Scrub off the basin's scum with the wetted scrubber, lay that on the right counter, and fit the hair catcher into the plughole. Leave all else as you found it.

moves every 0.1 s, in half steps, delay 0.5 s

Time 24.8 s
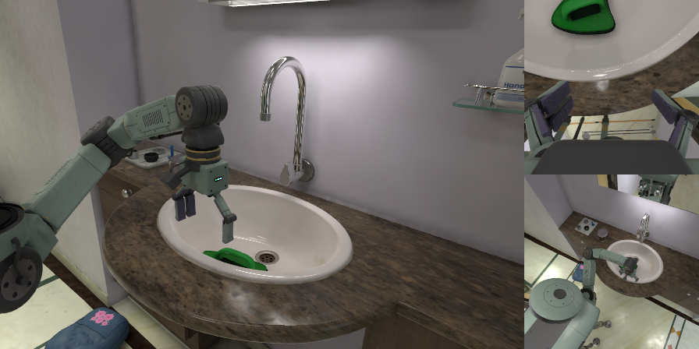C521 R473587391500600500573500432120e407558443

hold
R500496500
R500486500e500486500
R500472500e500472500
R500460500e500460500
R500452500e501456498
R500448500e501454498
R500454500e501456498
R500460500e500458500
R500462500e500458500
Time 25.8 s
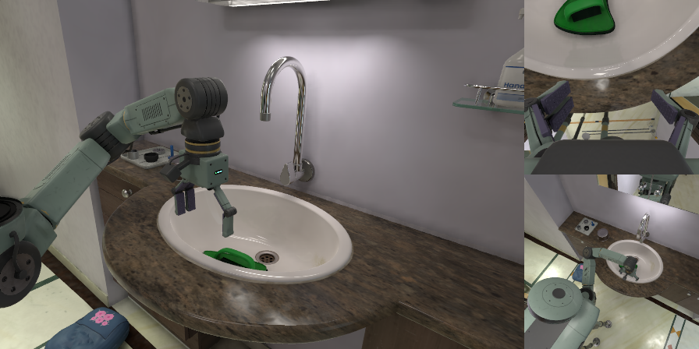C521 R473581391500600500573500432120e407552443

R500458500e500458500
R500456500e500458500
R500460500e500460500
R500460500e500460500
R500462500e500460500
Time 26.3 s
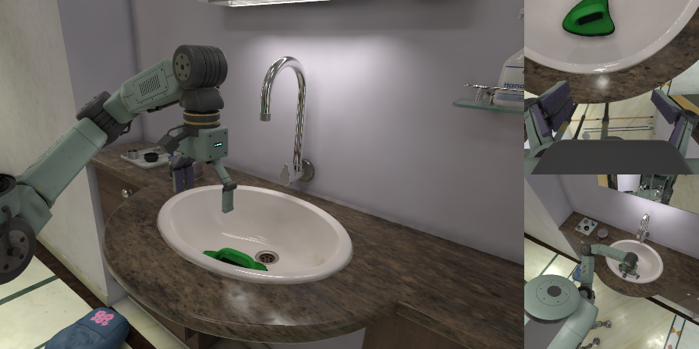C521 R473569391500600500573500432120e407540443

R500460500e500460500
R500462500e500460500
R500472500e501466503
R500484500e500478504
Re499492502
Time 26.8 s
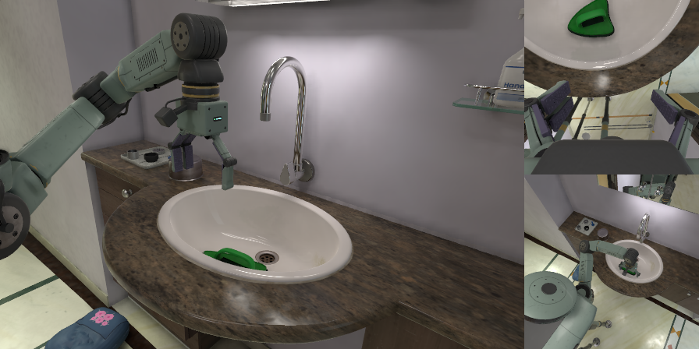C521 R473557391500600500573500432120e407529443

R500500500
hold
hold
hold
B500497500
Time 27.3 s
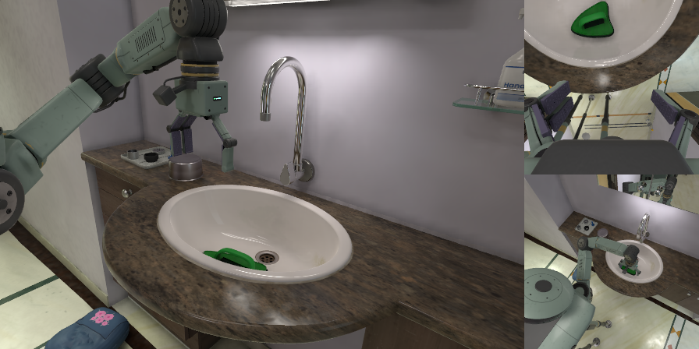C521 R473551391500600500573500432120e407522443

B501491501
B502484502
B503478503
B504473503
B505468504
B505465504
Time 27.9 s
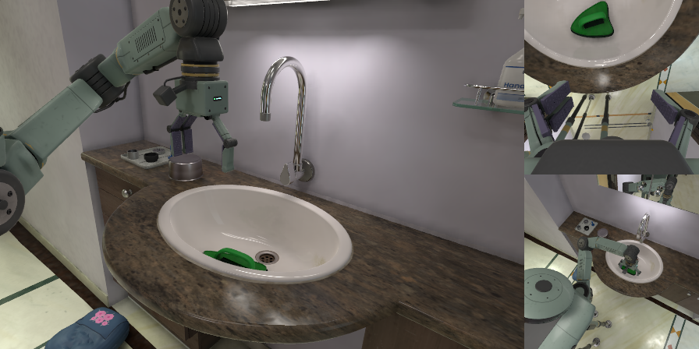C521 R474551390500600500573500432120e408522442

B505462504
B506460504
B506458505
B506458505
B506460505
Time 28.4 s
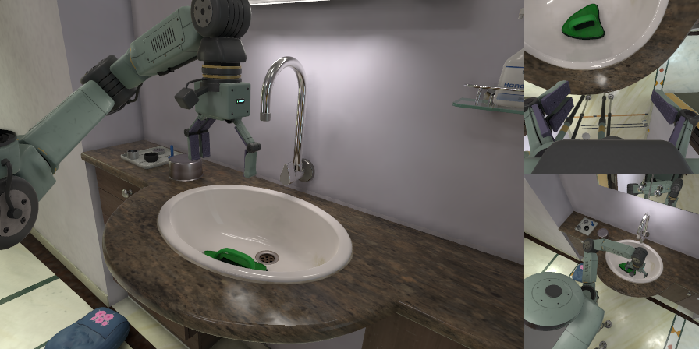C521 R486551383500600500574500433120e419522434

B506462504
B505466504
B504470504
B503474503
B503479502
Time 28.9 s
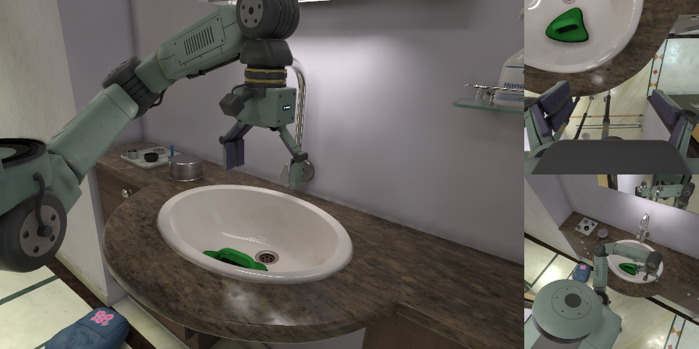C521 R504551373500600500575500434120e436522423

B502485502
B501492501
hold
hold
hold
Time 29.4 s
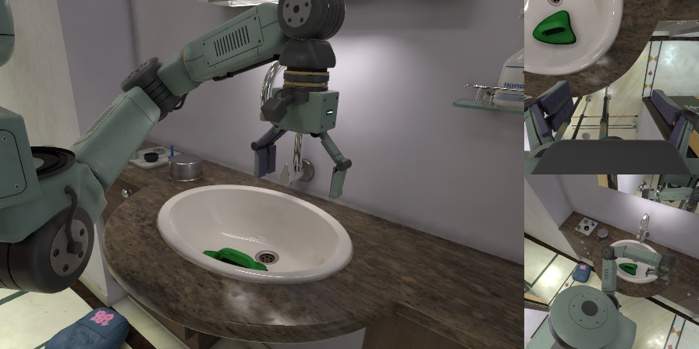C521 R516551366500600500576500435120e447522415

hold
hold
R499512533515496496460
R498526565529492491460
R496530578534492490460
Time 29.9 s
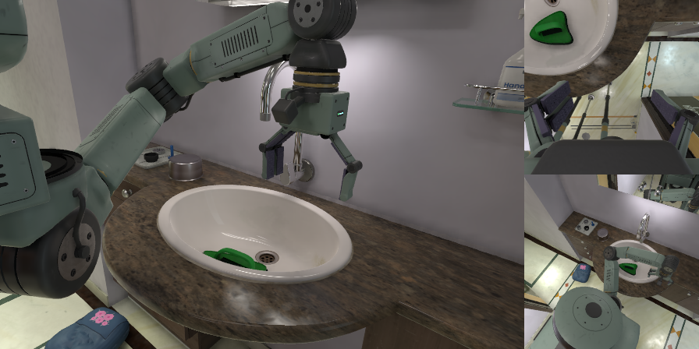C521 R517551365500600500576500435120e449522414

R498530579535492488460
R498530579537490489460
R498530579537490489460
R498530579535492488462
R497530577534492490500
R496530578534492490500
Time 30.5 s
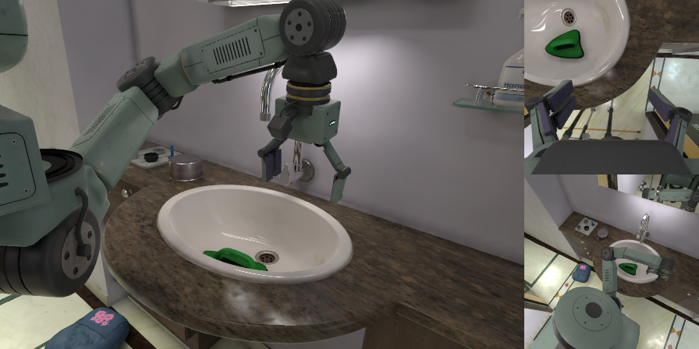C521 R517556378505598520579508440105e441522415

R497528577537492489500
R498526579535490488500
R500522583535490488500
R503516590532492489500
R508508596529494491500e488524511
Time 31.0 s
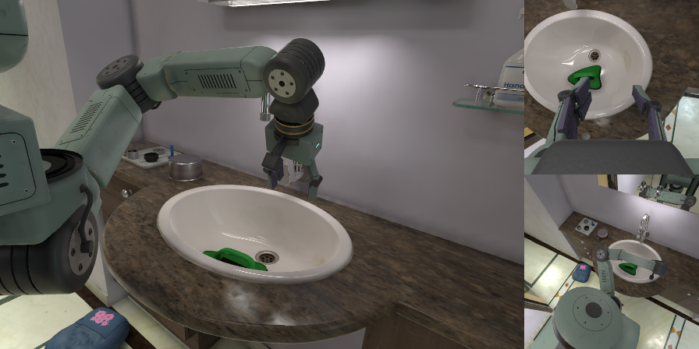C521 R517565399512585551585517451060e432521415

R511502606527494492500e489542519
R514500608526494491500e491532513
R514498608526494491500e494516505
R513500602523494492500e499512504
R513512592519496494500e504518508
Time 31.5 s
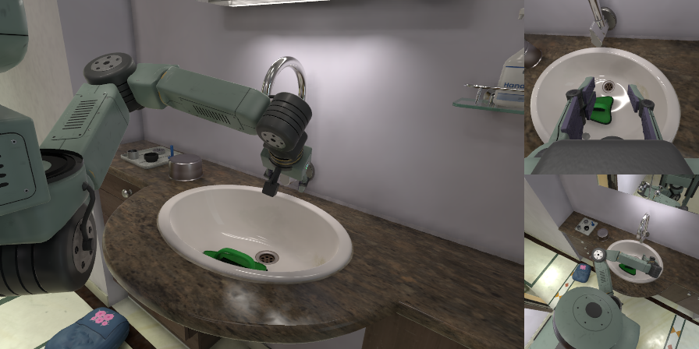C521 R517570422514564575591522464054e427522416

R514522578515498496500
R509518543
R504506515
R502500501501500498500
hold
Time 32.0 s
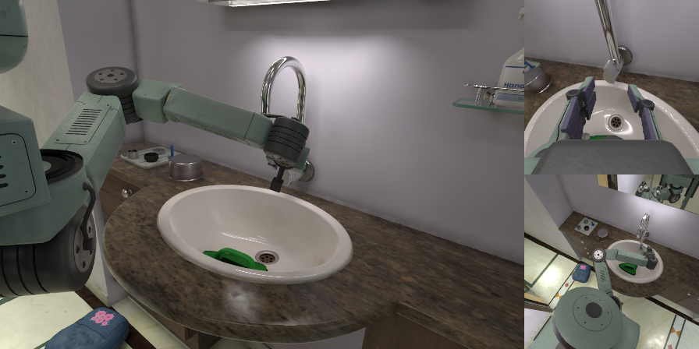C521 R520571450513545588594523475054e426528418

hold
R501508520
R501516540500500500496
R501522544
R501520540
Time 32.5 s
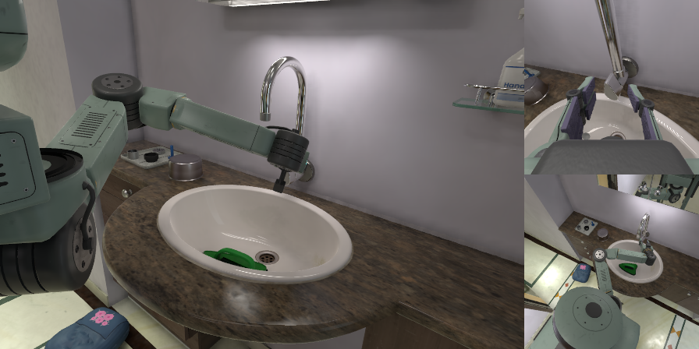C521 R522574458513540591594523476054e427530419

R503514531500502500500
R501512523
R501506513
hold
hold
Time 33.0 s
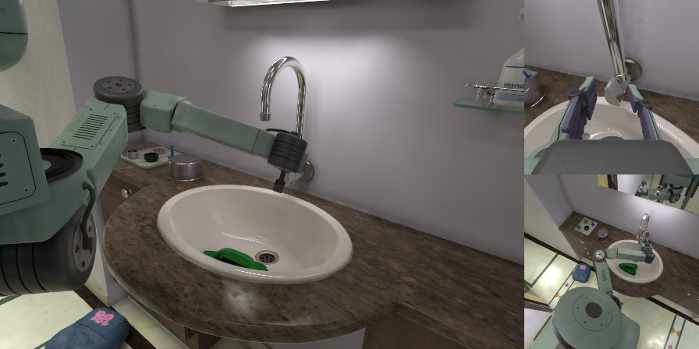C521 R522577465513540591594523476050e426532420

R501500498500500500466
hold
hold
hold
hold
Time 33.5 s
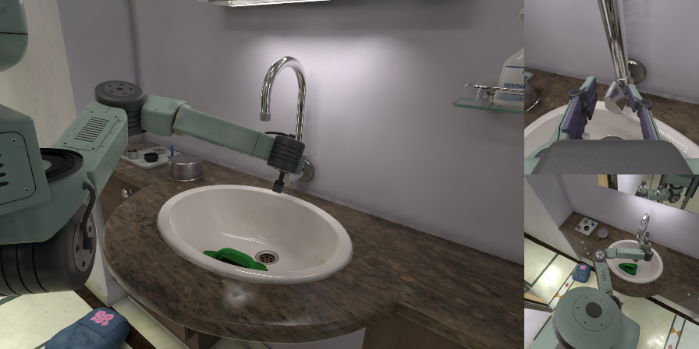C521 R522579470513540590594523476050e426533420

hold
hold
hold
hold
hold
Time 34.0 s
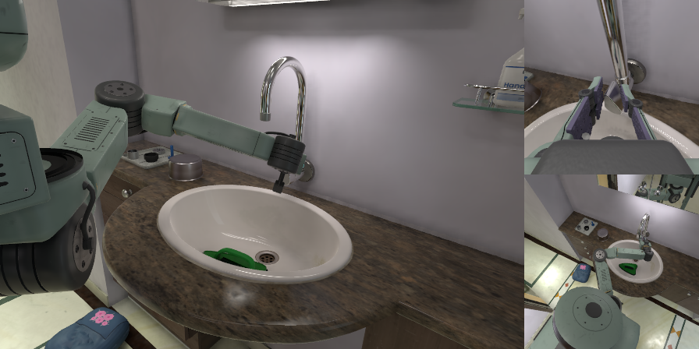C521 R522579470513540590594523476027e426533420

R505500496509498511500
R510502492518498523500
R512504489524500529500
R514504488524500529500e554496496
R512506489524498529500
R512506489524498529500
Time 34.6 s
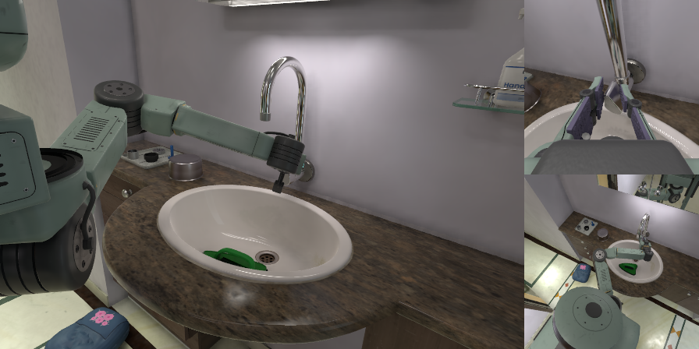C521 R522579469512538592593526476027e428533420

R512508489525498527500
R512508489525498527500
R512508489525498527500
R512508489523498526500
R507504493514498515500
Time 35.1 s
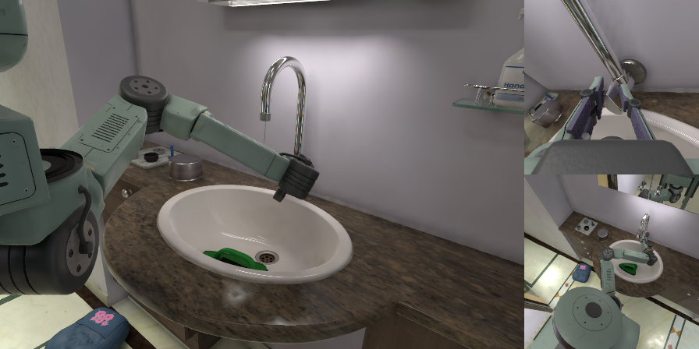C521 R525580467505519598583554485026e441531419

hold
R502498497502498501500
hold
hold
hold
